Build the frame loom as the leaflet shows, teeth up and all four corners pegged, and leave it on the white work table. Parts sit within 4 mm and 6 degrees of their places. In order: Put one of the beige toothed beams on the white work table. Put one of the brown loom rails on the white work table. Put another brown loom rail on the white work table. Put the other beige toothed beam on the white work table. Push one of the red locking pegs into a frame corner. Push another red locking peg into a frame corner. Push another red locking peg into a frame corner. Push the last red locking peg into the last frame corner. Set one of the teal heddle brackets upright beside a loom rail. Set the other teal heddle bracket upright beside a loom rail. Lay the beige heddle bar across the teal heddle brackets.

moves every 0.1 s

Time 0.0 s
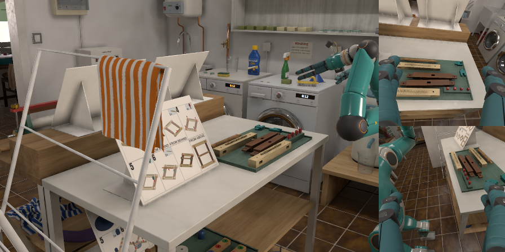C516 R700572702440540431428511569126t500425646i512574647m488574647e774610759 L622552626436542565568492573126t500575645i512426647m488426647e636586549

hold
R500496500e505492502 L500496500
R501488499e513478504 L501488499e498491504
R502480499501500501500e518466504 L502479498501500501500e497484505
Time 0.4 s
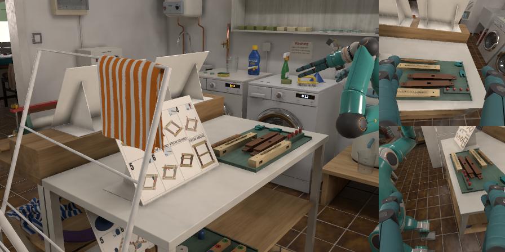C516 R700569702440540431428511569126t500425646i512574647m488574647e777606760 L622548626436541565568492572126t500575645i512426647m488426647e636584550

R501475500e517462502 L502474498e499479503
R500474500e514464500 L501475499e501476501
R500479500e513469497 L499479500e502478500
R499488501e515476495 L498488502499500499500e503486499
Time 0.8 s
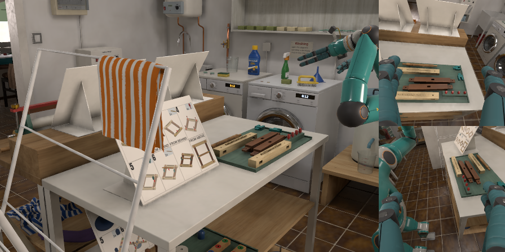C516 R700558702440540431428510569126t500425646i512574647m488574647e783591760 L623538626436541565568492572126t500575645i512426647m488426647e636574550

R498497502499500499500e511487496 L498497503
R499503501 L498502502
hold
R500498500
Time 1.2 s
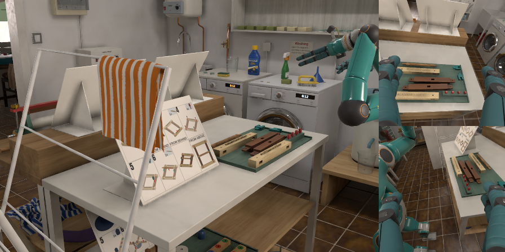C516 R700559702440540430428511569126t500425646i512574647m488574647e786588759 L622538626436542565568492572126t500575645i512426647m488426647e636573550

hold
R500500501500501500500t500504500i500496500m500496500 L498501501t500496500i500504500m500504500
R496505508501506499500t500512500i500488500m500488500 L487510509499502500500t500488500i500512500m500512500e505507493
R492510516503512499500 L474521518498505499500t500488500i500512500m500512500e507514492
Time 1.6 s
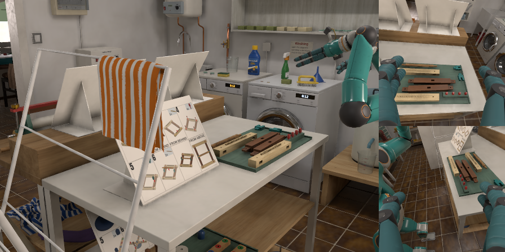C516 R698560705436541435432511573115t500433646i512565647m488565647e787587759 L618541629438543566570492571116t500567646i512434647m488434647e637574549

R488516525504518498500t500510499i500490499m500490499 L465533529497508499500t500490500i500511500m500511500
R485521531505522497500t500507499i500490499m500490499 L462541539497510499500t500493500i500511500m500511500
R483524536505525496500t500506500i500489500m500489500 L465546545496510499500t500494500i500511500m500511500
R482523537505526495500t500506500i500488500m500488500 L472547546496510499500t500495500i500511500m500511500
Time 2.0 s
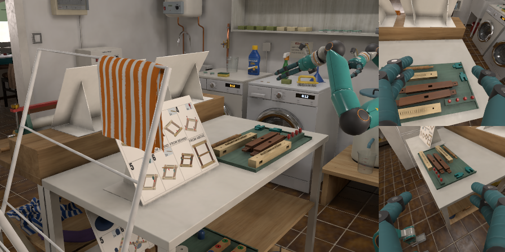C516 R691570719421549462461508592094t500442645i512553646m488553646e796584759 L604559646449548571579494561093t500558646i512447647m488447647e638581549

R481524538504527495500t500506500i500487500m500487500 L485547544496511500500t500494500i500511500m500511500
R481524538504527495500t500507500i500488500m500488500 L496547541496511500500t500493500i500511500m500511500e494510513
R481524537503527494500t500508500i500488500m500488500 L503547538497511500500t500492500i500511500m500511500
R481524537502528494500t500509500i500488500m500488500 L504547536497511500500t500491500i500512500m500512500
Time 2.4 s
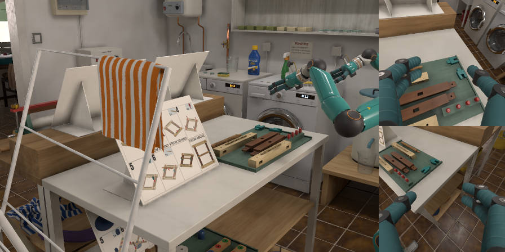C516 R683581736418557497500505600071t500451646i512538647m488538647e795581760 L603579663461552576588497548072t500550646i512460647m488460647e636584554

R480524537502528494500t500509500i500490500m500490500 L495548538496511500500t500491500i500511500m500511500
R480524537501528493500t500509500i500495500m500495500 L486546540496511500500t500491500i500505500m500505500
R479525537500528493500t500509500i500497500m500497500 L482544540496510500500t500491500i500505500m500505500
R479525537500528493500t500511500i500498500m500498500 L483541537496509500500t500489500
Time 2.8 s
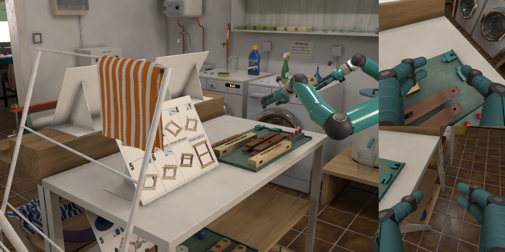C516 R675592753429565529540503592053t500462646i512531647m488531647e783583760 L598599680472557577594499534053t500539646i512468647m488468647e632590565

R480523535500526494500t500507499i500493499m500493499 L487531529497508500500t500497499i500505499m500505499
R482520532499523495500t500502500i500499500m500499500 L491521520498506500500t500487497i500512497m500512497
R486515524499518496500t500506499i500496499m500496499 L495510510t500497499i500502499m500502499
R491510516499513497500t500502500i500502500m500502500e480498496 L499503504t500487498i500506499m500506499
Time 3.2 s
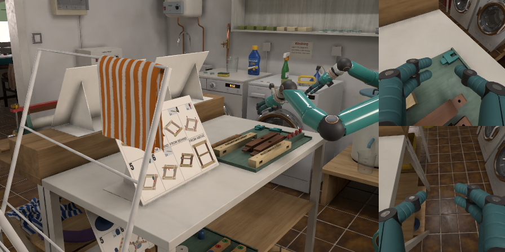C516 R669600766446570547566500575042t500469645i512528646m488528646e769586758 L594607687478559577596500528037t500529644i512476645m488476645e630594574

R495506507 Lt500502501i500494501m500494501
R499502502500502499500
R500500500 Li500494501m500494501
hold
hold
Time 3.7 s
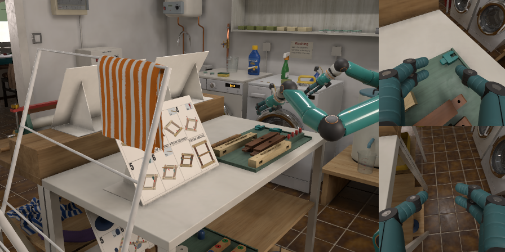C516 R668601767449571549569499573043t500469645i512529646m488529646e766585757 L595607687478559577596500528043t500531645i512470646m488470646e630595575

hold
hold
B501498503
B502496506
B503493510
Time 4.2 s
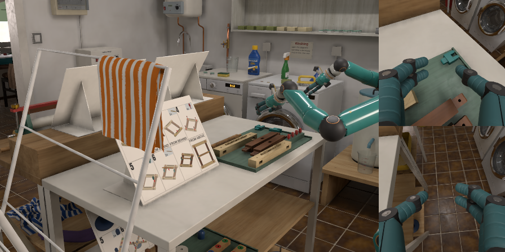C516 R667600767448571549568499573043t500469645i512529646m488529646e765585758 L594607686477559577596500529043t500531645i512470646m488470646e631595574

B504491513
B505489516
B506487519
B506485523
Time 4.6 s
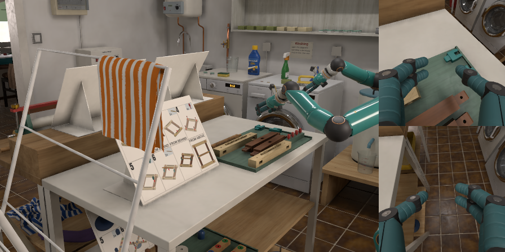C516 R662600768446571546564499577043t500469645i512529646m488529646e761585763 L593607683473559576594500534043t500531645i512470646m488470646e635595573

B507483526
B509481528
B510478531
B510477534
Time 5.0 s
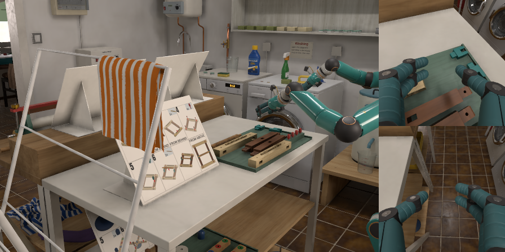C516 R653600768442571541557499582043t500469645i512529646m488529646e753585771 L592607677466559573591500542043t500531645i512470646m488470646e643595571

B511475537
B512474539
B513472542
B514470544
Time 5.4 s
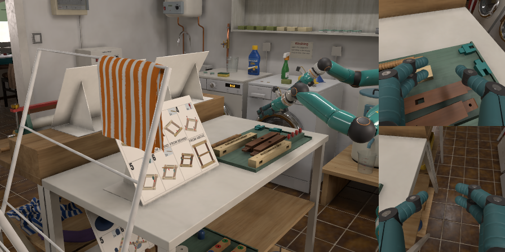C516 R641600766438571534547499588043t500469645i512529646m488529646e740585781 L592607669458559569585500553043t500531645i512470646m488470646e654595570

B515469546
B515468548
B516466551
B517465553
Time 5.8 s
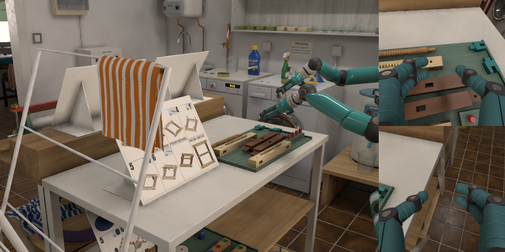C516 R627600762433571524533499594043t500469645i512529646m488529646e723585792 L592607659448559562576500565043t500531645i512470646m488470646e668595571

B517464554
B517463555
B518463556
B519462557
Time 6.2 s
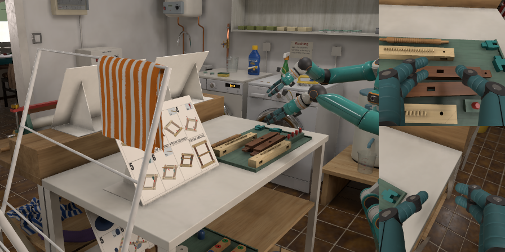C516 R612600756430571513517499599043t500469645i512529646m488529646e701585800 L594607648438559552565500576043t500531645i512470646m488470646e684595573

B519461558
B519460559
B519461559
B519461560
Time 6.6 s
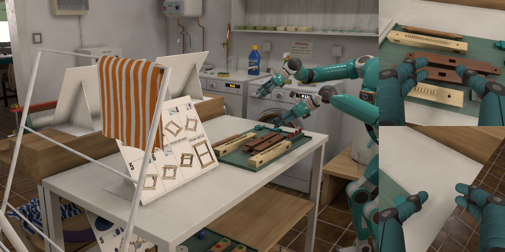C516 R597600746429571500499499600043t500469645i512529646m488529646e677585806 L599607637430559541550500586043t500531645i512470646m488470646e700595579

B519460560
B519460560
B519460560
B519460559
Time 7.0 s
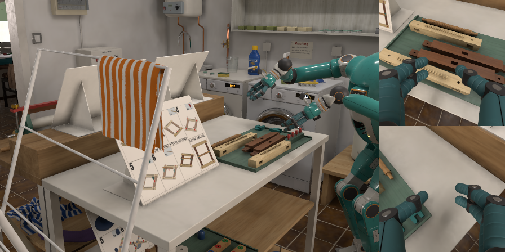C516 R583600734430571487482499598043t500469645i512529646m488529646e652585807 L605607627424559527534500594043t500531645i512470646m488470646e715595588

B519461559
B519461558
B519462558
B518463556
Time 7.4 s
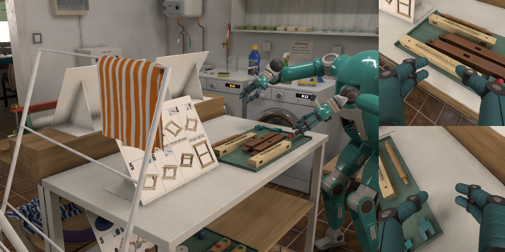C516 R573600719434571475465499594043t500469645i512529646m488529646e627585803 L613607618421559514517500599043t500531645i512470646m488470646e728595599

B517464554
B517464553
B516465552
B516467550
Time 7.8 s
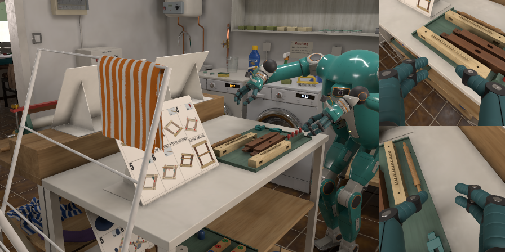C516 R566601705438571465450499587043t500469645i512529646m488529646e606585797 L621607611419559501501500600043t500531645i512470646m488470646e738595611

B515468548
B514469546
B513471543
B513472541
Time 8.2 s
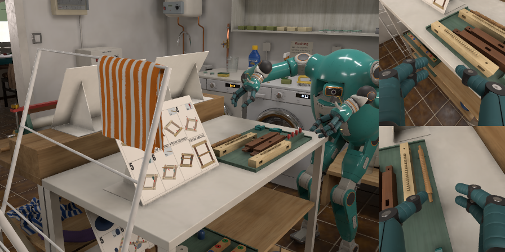C516 R562600692443571457439499579043t500469645i512529646m488529646e589585788 L629607607420559490488500599043t500531645i512470646m488470646e745595623

B512474539
B511476536
B510478533
B510479531
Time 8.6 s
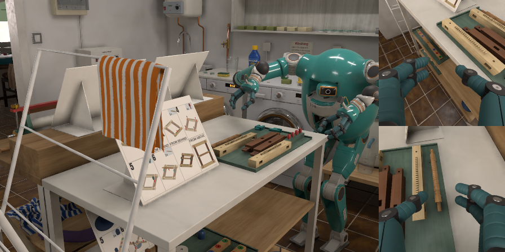C516 R559600682448571452431499572043t500469645i512529646m488529646e576585780 L636607604421559482477500597043t500531645i512470646m488470646e750595632

B509481528
B507483525
B506486521
B505488518
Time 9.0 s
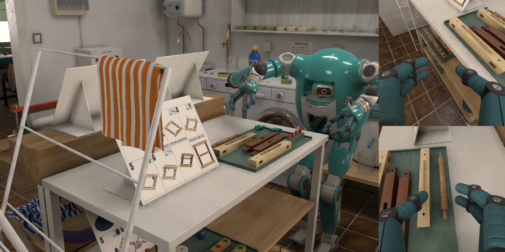C516 R559600675452571448426499567043t500469645i512529646m488529646e568585773 L640607602423559476470500595043t500531645i512470646m488470646e752595639

B505490515
B504491512
B503494509
B501496506
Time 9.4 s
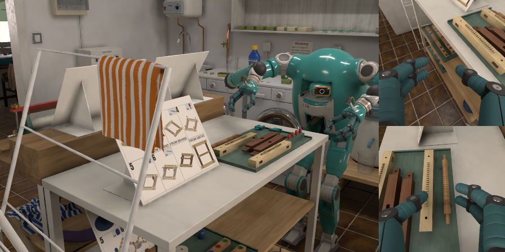C516 R558601671454571446424499565043t500469645i512529646m488529646e563585769 L642607602424559473467500594043t500531645i512470646m488470646e753595643

hold
hold
hold
hold
R494512501498502495500
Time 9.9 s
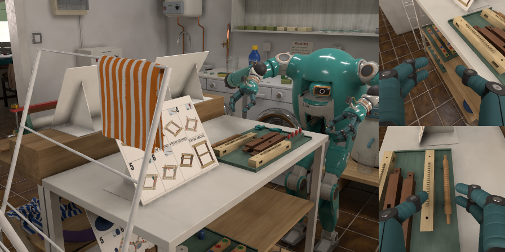C516 R559600671454571446424499565043t500469645i512529646m488529646e563585769 L643607602424559473467500594043t500531645i512470646m488470646e753595643

R488525503496503490500
R483538504494504487500
R482542504493504486500
R487537503495503489500e503519518
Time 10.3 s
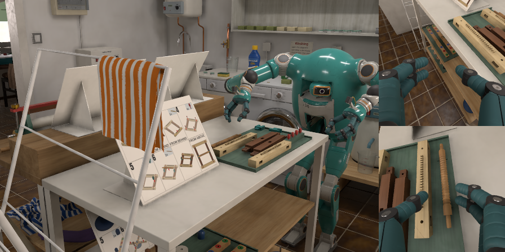C516 R552615672463573443429518568043t500469645i512529646m488529646e564594777 L643607602424559473467500594043t500531645i512470646m488470646e753595643

R493526501497502494500e502511511
R497513500498501498500
hold
R500500500
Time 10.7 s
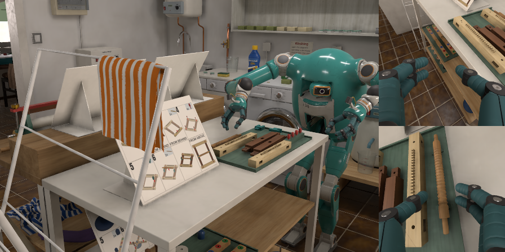C516 R550622673466573441431524569043t500469645i512529646m488529646e565597779 L643607602424559473467500594043t500531645i512470646m488470646e753595643

hold
hold
hold
R500510500
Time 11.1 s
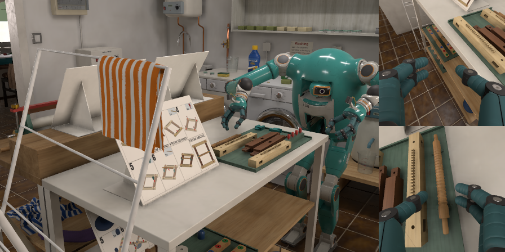C516 R550622673466573441431524569043t500469645i512529646m488529646e565597780 L643607602424559473467500594043t500531645i512470646m488470646e753595643

R500519501
R500524501
R500521499
R503514497
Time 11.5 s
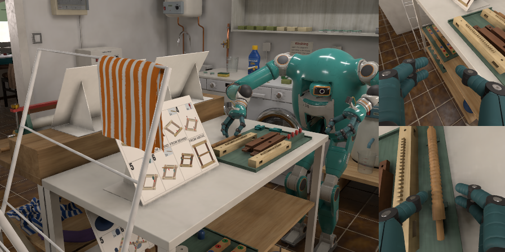C516 R551632673466574441431523569043t500469645i512529646m488529646e567602781 L643607602424559473467500594043t500531645i512470646m488470646e753595643

R507504494
R509500493
R509500493
R510501492m500497500
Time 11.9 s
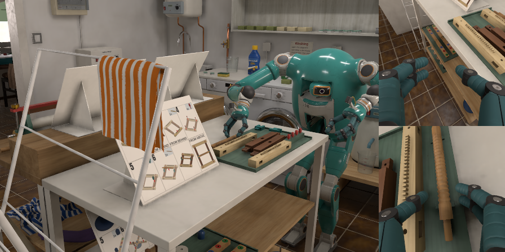C516 R553632670465573441431523569047t500469645i512529646m488537647e568603778 L642607602424559473467500594043t500531645i512470646m488470646e753595643

R511502491m500493500e502499491
R512502490500499499500m500490500
R512502491m500488499
R512502491m500487499
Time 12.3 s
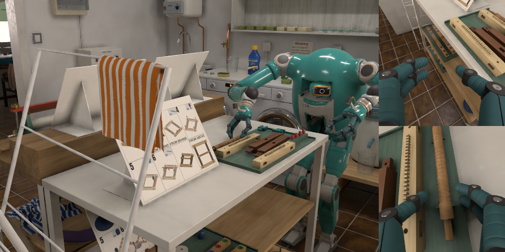C516 R557632667466573442431522569047t500469645i512529646m488536647e569603774 L643607602424559473467500594043t500531645i512470646m488470646e753595643

R511502492m500487498
R507502495m500487498
Rm500488498
Rm500489498
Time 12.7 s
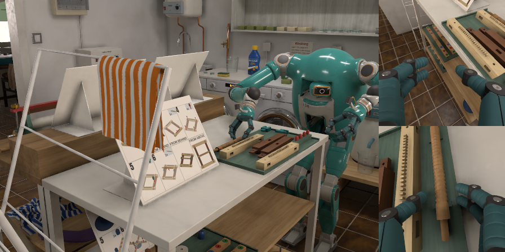C516 R559632666466574442431522569044t500469645i512529646m488531647e570603772 L643607602424559473467500594043t500531645i512470646m488470646e753595643

Rm500489498
R503501498
R506501496
R509501494
R508501494
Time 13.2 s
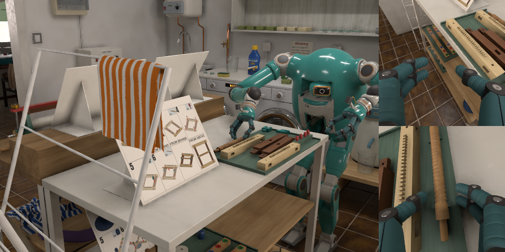C516 R560632665466574442431522569044t500469645i512529646m488530647e570604771 L643607602424559473467500594043t500531645i512470646m488470646e753595643

Rm500490498
hold
Rm500492498
Rm500493498
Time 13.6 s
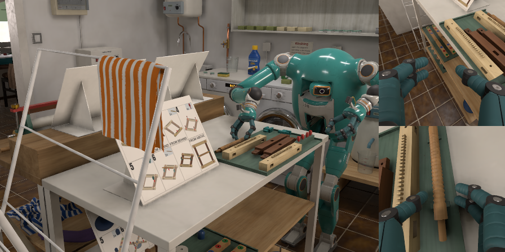C516 R561632664466574442431523569043t500469645i512529646m488528646e570604771 L643607602424559473467500594043t500531645i512470646m488470646e753595643

hold
Rm500494499
hold
hold
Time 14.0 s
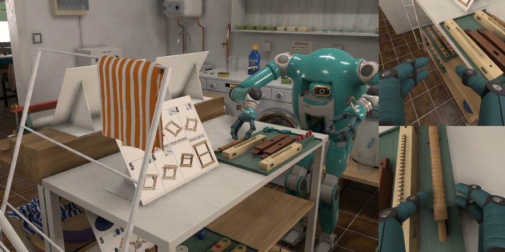C516 R561632664466574441431523569043t500469645i512529646m488528646e570604771 L643607602424559473467500594043t500531645i512470646m488470646e753595643

Rm500495499
hold
hold
Rm500496499
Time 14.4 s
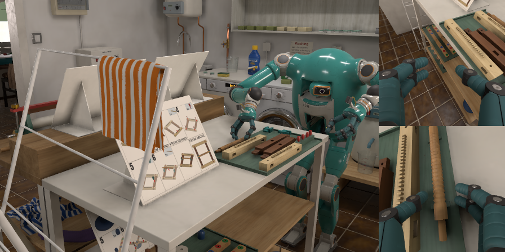C516 R561632664466574441431523569043t500469645i512529646m488528646e570604771 L643607602424559473467500594043t500531645i512470646m488470646e753595643

hold
R501500499
R499494501m500496499
R496486503
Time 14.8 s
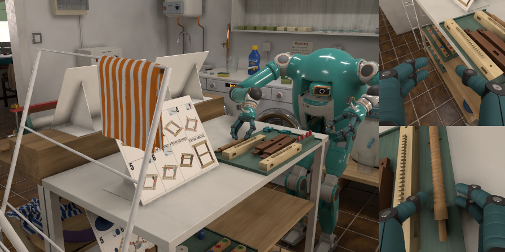C516 R561631664466574441431523569043t500469645i512529646m488528646e570604771 L643607602424559473467500594043t500531645i512470646m488470646e753595643

R496474498501500501500m500498500
R498467489503499502500m500503501e496478481
R501473470507497503500m500504501e503473461
R502485454510497505500e515472444
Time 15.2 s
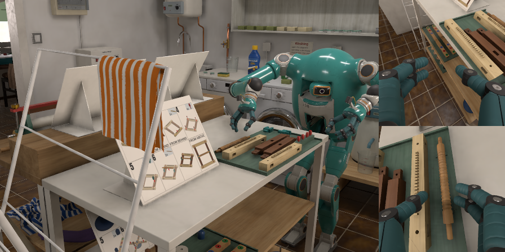C516 R560620659466576444429518568042t500469645i512529646m488528646e569596762 L643607602424559473467500594043t500531645i512470646m488470646e753595643

R503496447511497506500m500502500e526473439
R503501450511496507500
R502507464508497505500m500501500
R501511478505499503500
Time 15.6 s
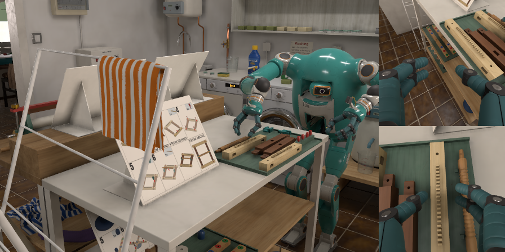C516 R561620639462581454425502566043t500469645i512529646m488529647e581585739 L643607602424559473467500594043t500531645i512470646m488470646e753595643

R500509491
R500504497
hold
hold
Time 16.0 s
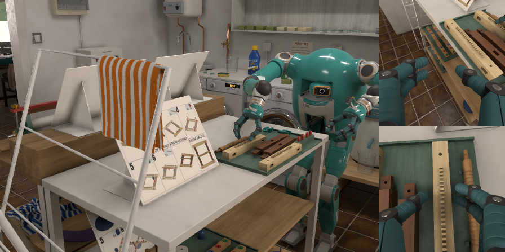C516 R561623636462581456425500566043t500469645i512529646m488530647e584585736 L643607602424559473467500594043t500531645i512470646m488470646e753595643

R500508500500499501500
R500516500
R500519500
R500516500
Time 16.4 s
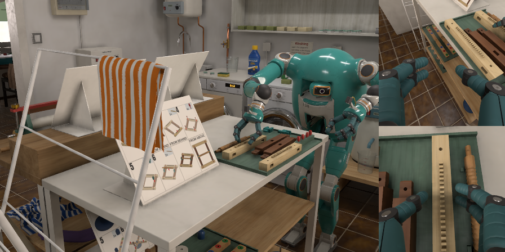C516 R561628636461581456424499565043t500469645i512529646m488530647e585587737 L643607602424559473467500594043t500531645i512470646m488470646e753595643

R500514500
R500512500
R500507500
hold
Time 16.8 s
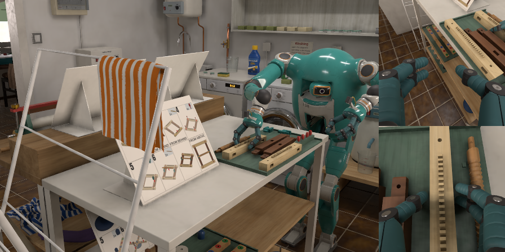C516 R561633636461581456424499565043t500469645i512529646m488530647e585590737 L643607602424559473467500594043t500531645i512470646m488470646e753595643

R500500500
Rt500508500i500492500m500495500
Rt500510500i500491500
Rt500504500i500496500m500495500
Rt500499500i500501500m500495500
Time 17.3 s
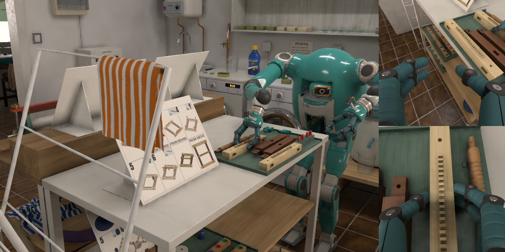C516 R561632636461581456424499565034t500474645i512525647m488525647e585590737 L643607602424559473467500594043t500531645i512470646m488470646e753595643

Rm500495500
Rt500507498i500495499m500496499
Rt500520493i500485496m500488496
Rt500530487i500477492m500479492
Rt500532485i500476491m500476491
Ri500475490m500476490
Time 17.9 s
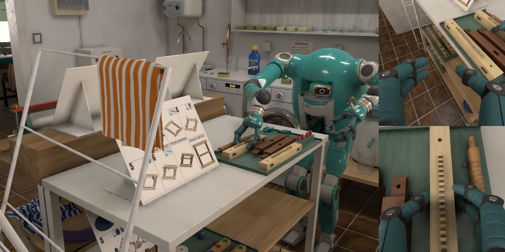C516 R561633636461581456424499565030t500477644i512524646m488523646e585590737 L643607602424559473467500594043t500531645i512470646m488470646e753595643

hold
hold
R499486502500499500500i500475491
R497472506500497500500
R487466519500489500500e472489525
